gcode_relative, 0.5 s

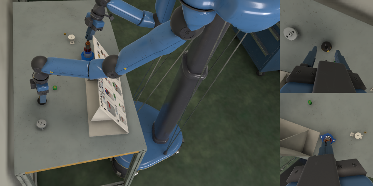R 433 -144 186, 27 22 -94, 64 -77 0, 4. L 629 164 63, 11 4 -99, 39 -92 0, 62. Base. Camera 328 896 1198, -13 -57 -81, -99 0 16

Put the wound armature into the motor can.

T1 G91 G1 X0.0 Y-0.1 Z-45.4 A0.0 B0.0 C0.0 S0.0
